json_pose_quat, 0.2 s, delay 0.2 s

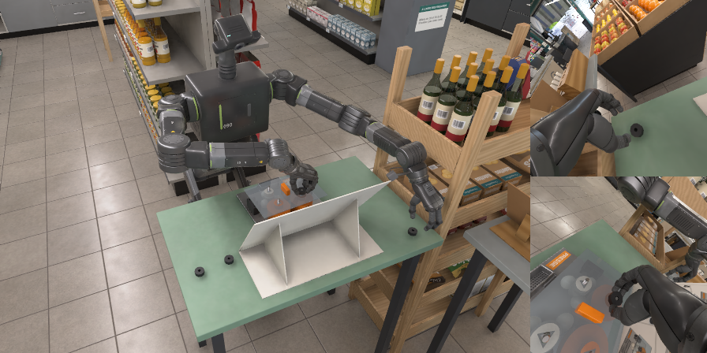R 449 72 99, 0 -1 -100, 0 100 -1, 21, tips 15 28 124, 24 65 126, 6 64 125, -10 41 58, -22 41 53. L 728 350 67, 0 0 -100, -99 -13 0, 45, tips 15 -17 124, 23 -76 126, 6 -77 126, -10 -40 66, -22 -39 60. Base. Camera 1319 -509 992, -70 35 -63, 46 89 -1
{"right": {"position": [0.449, 0.072, 0.099], "rotation": [0.001, 0.000, 1.000, -0.003], "gripper": 0.021, "thumb": [0.015, 0.028, 0.124], "index": [0.024, 0.065, 0.126], "middle": [0.006, 0.064, 0.125], "ring": [-0.010, 0.041, 0.058], "little": [-0.022, 0.041, 0.053]}, "left": {"position": [0.728, 0.350, 0.067], "rotation": [0.000, 0.751, -0.661, 0.000], "gripper": 0.045, "thumb": [0.015, -0.017, 0.124], "index": [0.023, -0.076, 0.126], "middle": [0.006, -0.077, 0.126], "ring": [-0.010, -0.040, 0.066], "little": [-0.022, -0.039, 0.060]}, "base": [0.000, 0.000, 0.000]}

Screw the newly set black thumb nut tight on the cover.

{"right": {"position": [0.448, 0.072, 0.099], "rotation": [-0.001, 0.297, 0.955, -0.002], "gripper": 0.006, "thumb": [0.017, 0.038, 0.121], "index": [0.023, 0.057, 0.124], "middle": [0.006, 0.058, 0.123], "ring": [-0.011, 0.043, 0.056], "little": [-0.021, 0.042, 0.051]}, "left": {"rotation": [0.000, 0.751, -0.661, 0.001], "gripper": 0.044, "little": [-0.021, -0.039, 0.059]}}
